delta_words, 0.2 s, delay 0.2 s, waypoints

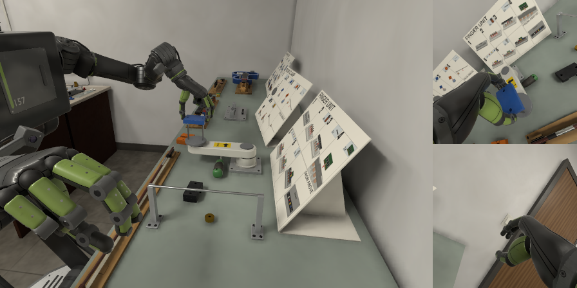R -102 191 205, 74 64 -20, 61 -77 -19, 36, tips 15 21 124, 24 72 125, 6 73 125, -10 40 66, -21 39 60. L -67 295 855, -1 100 -1, -99 -1 14, 67, tips 15 -6 125, 24 -87 125, 6 -87 126, -10 -43 56, -22 -42 51. Base. Camera 470, 1 42 91, 100 -1 0

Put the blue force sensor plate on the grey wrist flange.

R away 1 close 1t500500501i500500500m500500500r500500500l500500500 L down 12 tipaway 0 close 15t502480499i499509500m501511498r500501500l500500500 B500499500
